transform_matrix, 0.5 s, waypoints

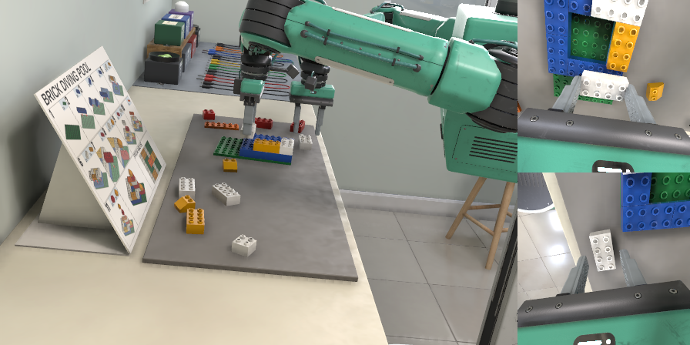R 457 -236 57, 0 0 -100, 97 25 0, 46. L 579 -86 87, 0 0 -100, -16 99 0, 62. Base. Camera 239 1287 523, 20 -91 -37, -96 -25 10
right matrix: -0.254 0.967 -0.001 0.457 0.967 0.254 0.004 -0.236 0.005 0.000 -1.000 0.057; gripper: 0.046
left matrix: -0.987 -0.159 0.004 0.579 -0.159 0.987 0.001 -0.086 -0.004 0.000 -1.000 0.087; gripper: 0.062
base: 0.000 0.000 0.000

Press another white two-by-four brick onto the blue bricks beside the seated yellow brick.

right matrix: -0.254 0.967 -0.002 0.457 0.967 0.254 0.004 -0.237 0.005 0.000 -1.000 0.057
left matrix: -0.987 -0.159 0.003 0.575 -0.159 0.987 0.002 -0.085 -0.003 0.001 -1.000 0.061; gripper: 0.053
